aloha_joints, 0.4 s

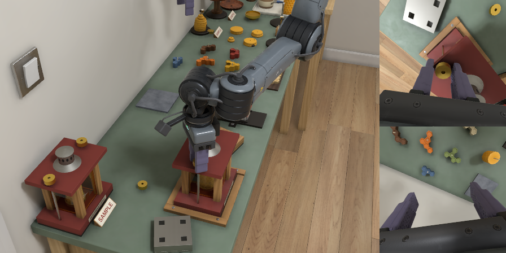R joints -35 -1 9 136 24 -102 -31, 218 -326 268, 0 0 -100, 0 100 0, 94. L joints 6 -3 36 88 -72 -96 -144, 392 366 170, -1 0 -100, -1 -100 0, 33. Torso joints 788. Base. Camera 639 1112 869, -23 -76 -60, -96 29 0
[0.096, -0.045, 0.624, 1.544, -1.253, -1.671, -2.516, 0.35, -0.608, -0.009, 0.166, 2.373, 0.414, -1.788, -0.547, 1.00, 0.788, 0.000, 0.000, 0.000]

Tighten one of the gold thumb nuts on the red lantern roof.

[0.061, -0.050, 0.586, 1.583, -1.059, -1.656, -2.236, 0.35, -0.608, -0.010, 0.166, 2.373, 0.414, -1.788, -0.547, 1.00, 0.788, 0.000, 0.000, 0.000]
